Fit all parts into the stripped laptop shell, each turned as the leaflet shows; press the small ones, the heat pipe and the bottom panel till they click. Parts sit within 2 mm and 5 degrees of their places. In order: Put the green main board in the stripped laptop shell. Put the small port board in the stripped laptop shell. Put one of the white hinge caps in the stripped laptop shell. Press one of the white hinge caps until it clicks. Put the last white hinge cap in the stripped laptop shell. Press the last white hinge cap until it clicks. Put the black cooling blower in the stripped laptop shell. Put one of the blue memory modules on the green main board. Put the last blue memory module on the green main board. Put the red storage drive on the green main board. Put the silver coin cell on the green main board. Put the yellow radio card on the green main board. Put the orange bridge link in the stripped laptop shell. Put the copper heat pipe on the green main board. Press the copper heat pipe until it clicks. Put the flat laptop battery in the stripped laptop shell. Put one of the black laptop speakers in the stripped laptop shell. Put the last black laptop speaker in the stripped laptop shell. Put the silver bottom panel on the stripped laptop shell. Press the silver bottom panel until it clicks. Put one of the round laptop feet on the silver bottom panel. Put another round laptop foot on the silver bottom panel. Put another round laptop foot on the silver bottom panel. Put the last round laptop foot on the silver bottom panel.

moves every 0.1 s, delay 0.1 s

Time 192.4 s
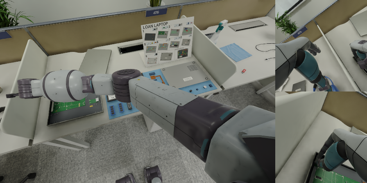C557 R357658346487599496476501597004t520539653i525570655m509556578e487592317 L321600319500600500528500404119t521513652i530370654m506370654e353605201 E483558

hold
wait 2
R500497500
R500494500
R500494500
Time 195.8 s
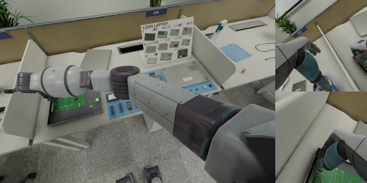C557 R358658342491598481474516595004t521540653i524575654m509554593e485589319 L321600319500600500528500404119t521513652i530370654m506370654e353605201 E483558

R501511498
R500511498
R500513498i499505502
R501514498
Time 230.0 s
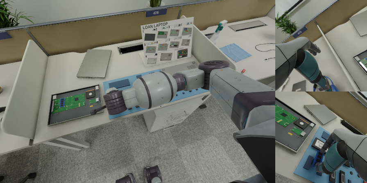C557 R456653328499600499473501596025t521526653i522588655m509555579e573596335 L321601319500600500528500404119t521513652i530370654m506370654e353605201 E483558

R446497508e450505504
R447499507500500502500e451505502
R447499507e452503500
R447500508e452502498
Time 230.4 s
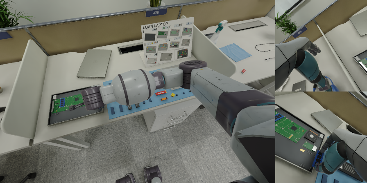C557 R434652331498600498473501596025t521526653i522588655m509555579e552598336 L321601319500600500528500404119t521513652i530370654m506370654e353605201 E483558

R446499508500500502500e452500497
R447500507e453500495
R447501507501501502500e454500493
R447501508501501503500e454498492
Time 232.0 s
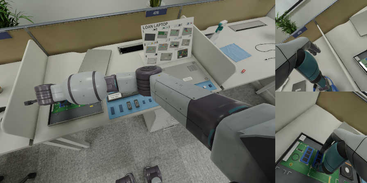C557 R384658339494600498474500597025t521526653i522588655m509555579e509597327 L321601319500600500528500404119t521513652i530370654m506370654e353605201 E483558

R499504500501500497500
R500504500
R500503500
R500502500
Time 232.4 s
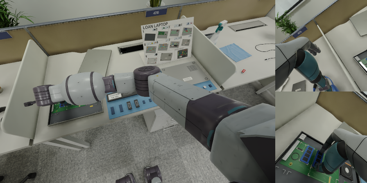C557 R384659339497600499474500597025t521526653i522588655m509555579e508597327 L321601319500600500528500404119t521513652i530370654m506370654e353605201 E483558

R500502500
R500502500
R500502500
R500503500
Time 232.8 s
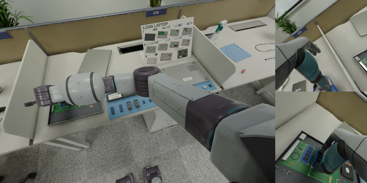C557 R384660339497600499474500597025t521526653i522588655m509555579e508598327 L321601319500600500528500404119t521513652i530370654m506370654e353605201 E483558

R500504500
R500500500
hold
hold
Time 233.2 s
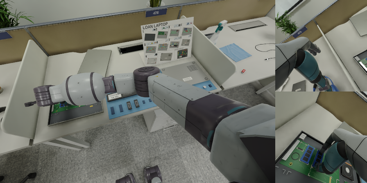C557 R384660339497600499474500597025t521525654i522588655m509555579e508598327 L321601319500600500528500404119t521513652i530370654m506370654e353605201 E483558

hold
hold
hold
hold
R500502500
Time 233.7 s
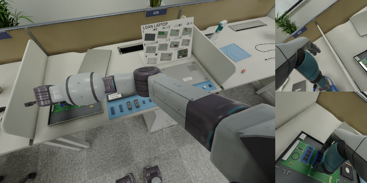C557 R384660339497600499474500597026t521525654i522588655m509555579e508598326 L321601319500600500528500404119t521513652i530370654m506370654e353605201 E483558

R500505500
R500507500
R500509500
R500509500
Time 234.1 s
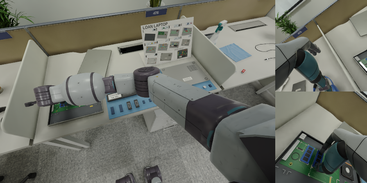C557 R383660339497600499474500597026t521525654i522587655m509555579e507598326 L321601319500600500528500404119t521513652i530370654m506370654e353605201 E483558

R500510500500500500500
hold
R501510500
hold
hold
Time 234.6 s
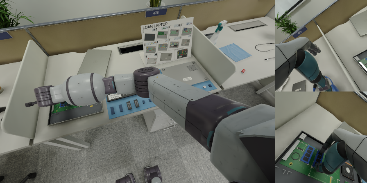C557 R383660339497600500474499597026t521525654i522587654m509555579e507598326 L321601319500600500528500404119t521513652i530370654m506370654e353605201 E483558

R500511500
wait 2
R499501501m500501500
R500502500t501511498i501491499m500500501
Rt500503499i500500499m500499507
R501502499t500494500i499510500m500500507
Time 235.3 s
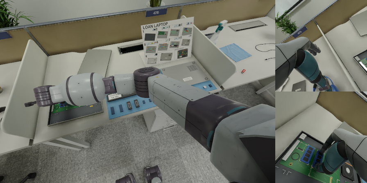C557 R384660339497600500474500597026t521525653i522587654m509555581e508598326 L321601319500600500528500404119t521513652i530370654m506370654e353605201 E483558

R501500499t500492500i499512500m500499510
R502493500500499500500t500490500i499513500m499500508
R505486501500497500500t501492500i500505500
R518483503500494500500t500498500i500501500e523491515
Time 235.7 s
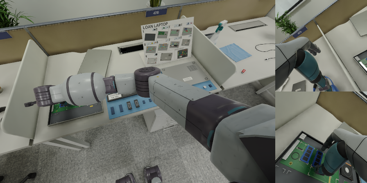C557 R385657339497600500472499596041t521516653i521601654m508554592e510598327 L321601319500600500528500404119t521513652i530370654m506370654e353605201 E483558

R534485504500490500500m500500501e541491521
R547489506500486500500i500499500e556492524
R554494507499484500500t500501500e565492522
R557496507499483499500e568490519
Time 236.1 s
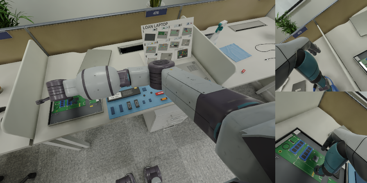C557 R402653341497600500455499589040t521516653i521600654m508554593e531594336 L321601319500600500528500404119t521513652i530370654m506370654e353605201 E483558

R557497507499483499500e568488515
R556499506499484499500e568486511
R556499506499484500500e568484508
R557499507499483500500e568481505
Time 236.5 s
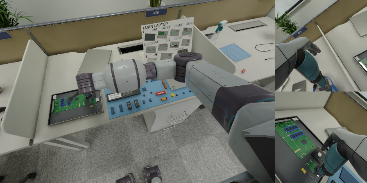C557 R425651344498600500435499576040t521516653i521600654m508554593e559588341 L321601319500600500528500404119t521513652i530370654m506370654e353605201 E483558

R558500507498483499500e567479501
R557498507499483499500e564475497
R556498506499484500500e562473494
R556500506499484500500e560471492
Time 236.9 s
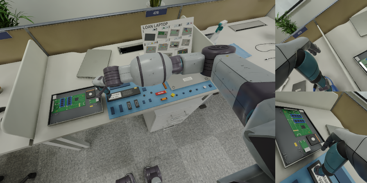C557 R449651346499600500419499558040t521516653i521600654m508554593e586579340 L321601319500600500528500404119t521513652i530370654m506370654e353605201 E483558

R557500506498483500500
R557499507498483500500
R557499507499483500500
R556499507499484499500e545464486
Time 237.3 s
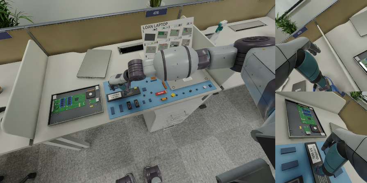C557 R473651349499600499407499537040t521516653i521600654m508554593e609567334 L321601319500600500528500404119t521513652i530370654m506370654e353605201 E483558

R556499507499484499500e540463485
R556498507499483500500e538465483
R557499507499483500500
R557499507499484499500
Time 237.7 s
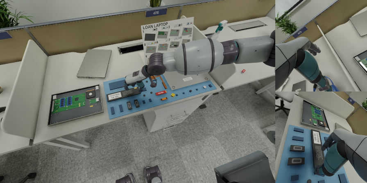C557 R497650351500600500401500514040t521516653i521600654m508554593e626553327 L321601319500600500528500404119t521513652i530370654m506370654e353605201 E483558

R556499508499484499500
R556500507499483499500
R556501507499483500500
R553503507499484500500e521496478
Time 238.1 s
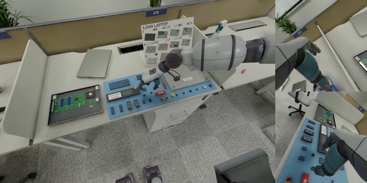C557 R520649354500600500401500490040t521516653i521600654m508554593e639549315 L321601319500600500528500404119t521513652i530370654m506370654e353605201 E483558

R548507506499486499500e514497484
R535512505499489499500
R522516503499493499500
R510511501499496499500
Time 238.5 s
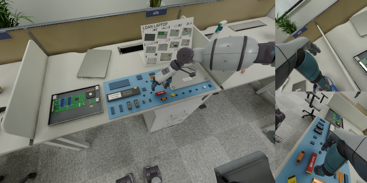C557 R535654356500600500403500474040t521516653i521600654m508554593e643550311 L321601319500600500528500404119t521513652i530370654m506370654e353605201 E483558

hold
R500500500
hold
hold
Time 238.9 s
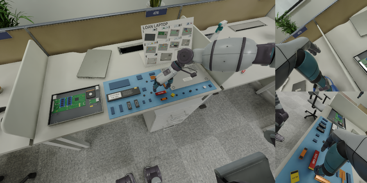C557 R536655356501600499404501472040t521516653i521600654m508554593e643550311 L321601319500600500528500404119t521513652i530370654m506370654e353605201 E483558

R500501498
R501502497
R502503496
R502503496
R501504496500500499500
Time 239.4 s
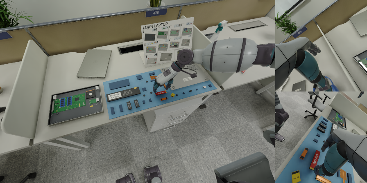C557 R537656355501600499404501473040t521516653i521600654m508554593e643550310 L321601319500600500528500404119t521513652i530370654m506370654e353605201 E483558

R500505497
R500505499
R500506500
R500505500
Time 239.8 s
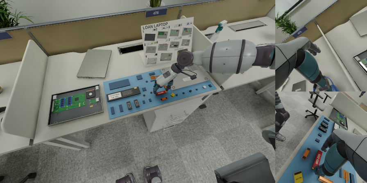C557 R537658354502600499404502473040t521516653i521600654m508554593e643551310 L321601319500600500528500404119t521513652i530370654m506370654e353605201 E483558

R500505500
R500504500
R500503500
R500502500
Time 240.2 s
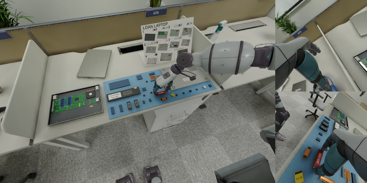C557 R537660354502600499404501473040t521516653i521600654m508554593e642552311 L321601319500600500528500404119t521513652i530370654m506370654e353605201 E483558

R500502500
R500502500
R500500500
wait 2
Ri500500501
hold
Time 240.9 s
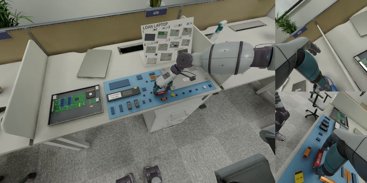C557 R537660354502600499404501473040t521516653i521599655m508554593e642552311 L321601319500600500528500404119t521513652i530370654m506370654e353605201 E483558

hold
Rt500503500i500497500
Rt500505500i500495500
R501501500
Rt500504500i500494500
R500502500t500499500i500493500
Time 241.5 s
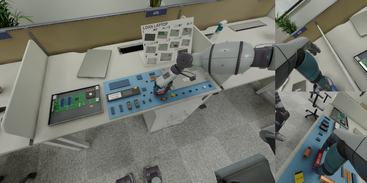C557 R537660354502600499404501473036t521519653i521597655m508554593e642552311 L321601319500600500528500404119t521513652i530370654m506370654e353605201 E483558

Rt501500500i500497499
Rt501505500i501495499m500500499
Rt501511499i502490499m500500496
R501501500t501515498i502487498
Rm500500496
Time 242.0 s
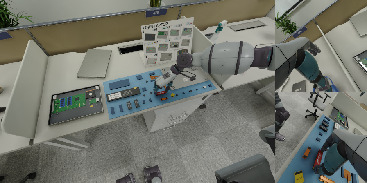C557 R537660354501600499404501473035t521519654i522594655m508554590e642552311 L321601319500600500528500404119t521513652i530370654m506370654e353605201 E483558

Rm500500496
R500502500m500500496
Rm501500496
hold
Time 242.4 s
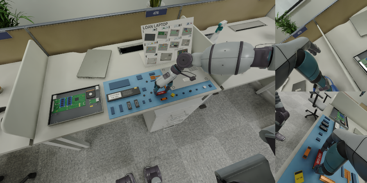C557 R537660354501600499404501473035t521519653i522594655m508554585e642552311 L321601319500600500528500404119t521513652i530370654m506370654e353605201 E483558

Rm500500496
hold
Rm500500497
Rm500501498
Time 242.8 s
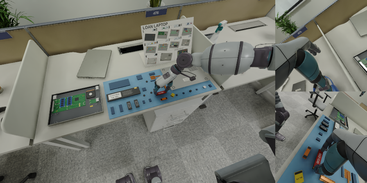C557 R537660354501600499404501473035t521519653i522594655m509555580e642552311 L321601319500600500528500404119t521513652i530370654m506370654e353605201 E483558

hold
R500496500
R499490500
R490485499
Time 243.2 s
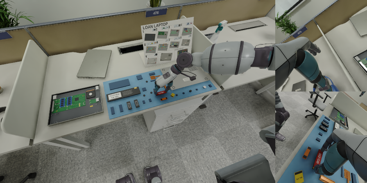C557 R537658354502600499404501473035t521519653i522594655m509555579e643551310 L321601319500600500528500404119t521513652i530370654m506370654e353605201 E483558

R475485496499500500500
R461488493
R452493492e476502525
R448496491e471502529
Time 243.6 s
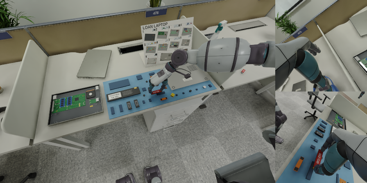C557 R522653351502600498404501473035t521519653i522594655m509556579e637552317 L321601319500600500528500404119t521513652i530370654m506370654e353605201 E483558

R446498491499501500500e467504530
R446499490e465507529
R446498491e463506528
R447500490500500500500e461507527
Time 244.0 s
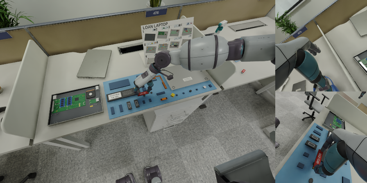C557 R500653347502600497404501473035t521519653i522594655m509556579e622554330 L321601319500600500528500404119t521513652i530370654m506370654e353605201 E483558

R446500490e459507525
R446500490e457506524
R446500491499500501500e456506522
R447500491e456507520
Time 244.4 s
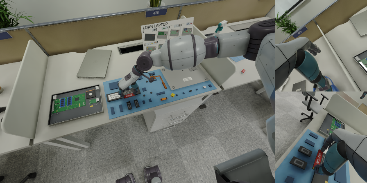C557 R477653344503600496404502473035t521519653i522594655m509556579e603557340 L321602319500600500528500404119t521513652i530370654m506370654e353605201 E483558

R446499490e454506518
R446500490500501500500e452505517
R446500490e451505514
R447500491e451506512
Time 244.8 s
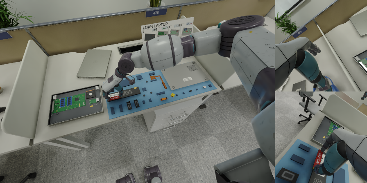C557 R454653339503600495403502474035t521519653i522594655m509556579e582559348 L321602319500600500528500404119t521513652i530370654m506370654e353605201 E483558

R446499491500500501500e451506509
R446500490e450506507
R446499491e450505505
R447501491500501500500e450506502
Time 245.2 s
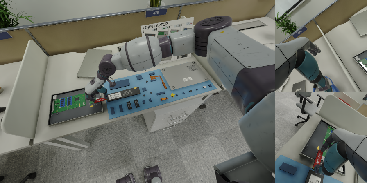C557 R431652336503600495403501474035t521519653i522594655m509556579e561561351 L321601319500600500528500404119t521513652i530370654m506370654e353605201 E483558

R447501491e450507499
R446500491500500501500e449506497
R447503490499500501500e449508495
R450505491e452509492
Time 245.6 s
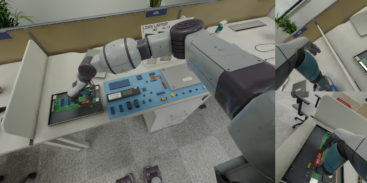C557 R408653331503600493403501474035t521519653i522594655m509556579e539564350 L321601319500600500528500404119t521513652i530370654m506370654e353605201 E483558

R455506493e458509490
R466509495e467509491
R480513496
R491512499
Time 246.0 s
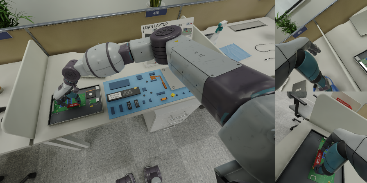C557 R393657329503600493403501475035t521519653i522594655m509556579e524568346 L321602319500600500528500404119t521513652i530370654m506370654e354605201 E483558

R497505501
hold
hold
hold
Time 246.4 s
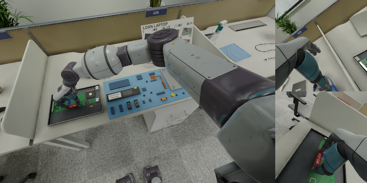C557 R392658329503600493403501475035t521519653i522594655m509556579e523569346 L321601319500600500528500404119t521513652i530370654m506370654e353605201 E483558

R499501500
R499502501499500499500
R499503501
R499504501
R499504500
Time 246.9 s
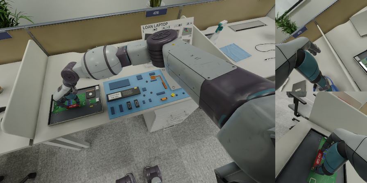C557 R392659329503600492403501475035t521519653i522594655m509556579e522570345 L321601319500600500528500404119t521513652i530370654m506370654e353605201 E483558

R500503500
hold
R500502500
R500503499
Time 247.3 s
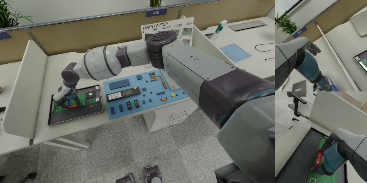C557 R392660329503600492403501475035t522519653i522594655m509556579e522571345 L321601319500600500528500404119t521513652i530370654m506370654e353605201 E483558

hold
R500504500
R500500500
hold
